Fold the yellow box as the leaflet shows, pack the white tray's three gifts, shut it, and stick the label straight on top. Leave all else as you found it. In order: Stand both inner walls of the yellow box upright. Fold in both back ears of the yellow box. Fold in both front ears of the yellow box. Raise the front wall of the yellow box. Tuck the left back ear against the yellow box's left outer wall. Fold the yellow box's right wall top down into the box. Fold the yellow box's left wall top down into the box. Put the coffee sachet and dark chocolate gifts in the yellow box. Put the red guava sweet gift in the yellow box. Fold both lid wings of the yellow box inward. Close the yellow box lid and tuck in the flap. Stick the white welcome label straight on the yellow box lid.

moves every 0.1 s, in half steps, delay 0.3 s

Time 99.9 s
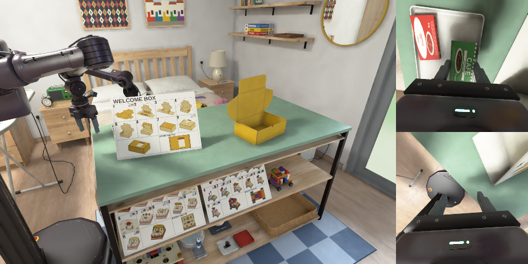C527 R370621487502600507597500476073e423528435 L417643558520598509543500410055e338549545

Re492494526 L396482488494490497500e381478586
L393488488493490499500e383484569
L393490485494488500500e382486556
L395490486496488499500
L393490488494490500500
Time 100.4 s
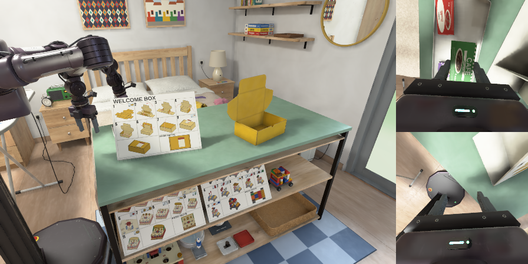C527 R370621487502600507597500477073e423528435 L396628556521597508549496413055e317539566

L393488488493490499500
L392490486494488497500
L395490486496488499500e360494506
L403490486494490500500
L416490487494492500500
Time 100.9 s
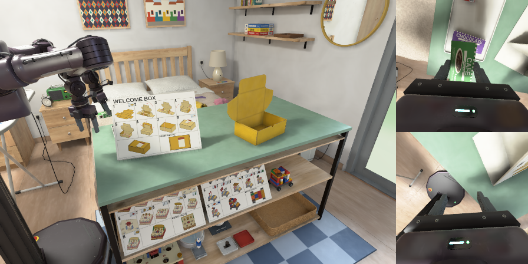C527 R370621487502600507597500476073e423528434 L365624553523597505558491419055e289537576

L432494491497494500500
L453496494497494500500
L477500498
hold
hold
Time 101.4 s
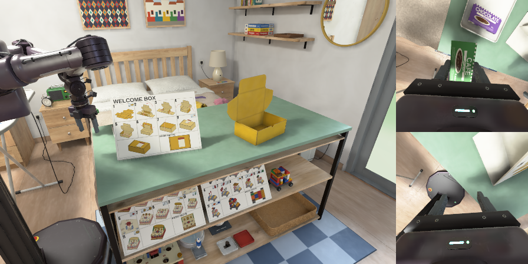C527 R370621487502600507597500476073e423528434 L340620550525597504564487425055e262537576

hold
hold
hold
L503502497
hold
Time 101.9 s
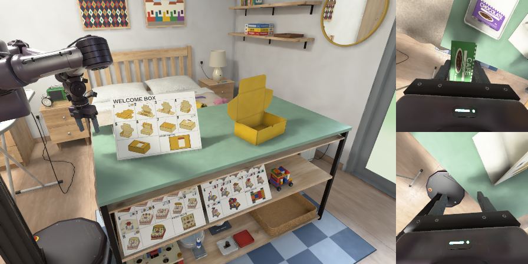C527 R370621487502600507597500476073e423528434 L336620549524597503566486426055e258537575

L504500498
hold
hold
hold
B500500504
